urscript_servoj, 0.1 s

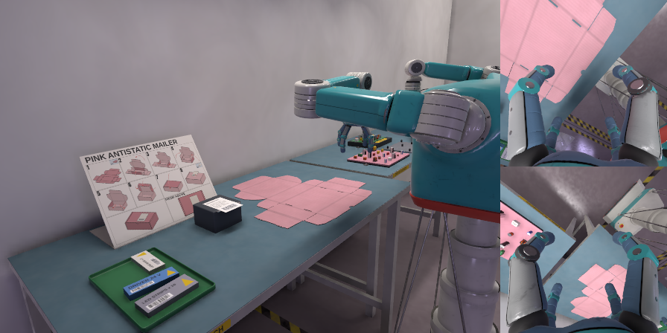R joints 40 96 -22 112 105 -99 -55, 366 -450 1056, 2 5 -100, 5 100 5, 106, tips 0 -60 123, 60 0 124, 0 60 124, -60 0 124. L joints 96 24 -68 96 -86 93 -6, 386 -20 1022, 4 -2 -100, -14 -99 2, 106, tips 0 60 123, 60 0 123, 0 -60 123, -60 0 123. Torso joints 436. Base. Camera -169 1026 1282, 69 -67 -27, -71 -71 -5
servoj([0.6949, 1.6754, -0.3753, 1.9517, 1.8373, -1.7209, -0.9599]) # right
rq_move(41) # right
set_thumb([0.000, -0.060, 0.123]) # right
set_index([0.060, 0.000, 0.124]) # right
set_middle([0.000, 0.060, 0.124]) # right
set_ring([-0.060, 0.000, 0.124]) # right
servoj([1.6745, 0.4176, -1.1884, 1.6778, -1.4927, 1.6302, -0.1096]) # left
rq_move(40) # left
set_thumb([0.000, 0.060, 0.123]) # left
set_index([0.060, 0.000, 0.123]) # left
set_middle([0.000, -0.060, 0.123]) # left
set_ring([-0.060, 0.000, 0.123]) # left
set_torso([0.436])
set_base([0.000, 0.000, 0.0000])

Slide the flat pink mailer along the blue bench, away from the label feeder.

servoj([0.8475, 1.4431, -0.4653, 1.8891, 1.7201, -1.7747, -0.8032]) # right
rq_move(71) # right
set_thumb([0.000, -0.054, 0.123]) # right
set_index([0.049, 0.000, 0.124]) # right
set_middle([0.000, 0.049, 0.124]) # right
set_ring([-0.049, 0.000, 0.124]) # right
servoj([1.6081, 0.5312, -1.1950, 1.6999, -1.5620, 1.5835, -0.3909]) # left
rq_move(71) # left
set_thumb([0.000, 0.054, 0.123]) # left
set_index([0.049, 0.000, 0.123]) # left
set_middle([0.000, -0.049, 0.123]) # left
set_ring([-0.049, 0.000, 0.123]) # left
set_base([0.000, 0.000, 0.0002])
